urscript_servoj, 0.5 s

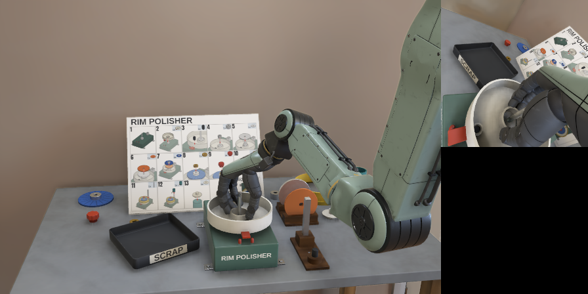R joints 14 7 98 22 -74 -36, 604 -33 104, 1 1 -100, 93 38 1, 38, tips 20 25 149, 28 82 150, 5 82 150, -16 76 145. Torso joints 765. Base. Camera -268 572 643, 80 -50 -34, -53 -85 1
servoj([0.2378, 0.1250, 1.7050, 0.3900, -1.2938, -0.6264])
rq_move(170)
set_thumb([0.020, 0.025, 0.149])
set_index([0.028, 0.082, 0.150])
set_middle([0.005, 0.082, 0.150])
set_ring([-0.016, 0.076, 0.145])
set_torso([0.765])
set_base([0.000, 0.000, 0.0000])

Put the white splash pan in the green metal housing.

servoj([0.2375, 0.1214, 1.6918, 0.3914, -1.2769, -0.6332])
rq_move(202)
set_thumb([0.022, 0.051, 0.142])
set_index([0.027, 0.065, 0.145])
set_middle([0.006, 0.074, 0.147])
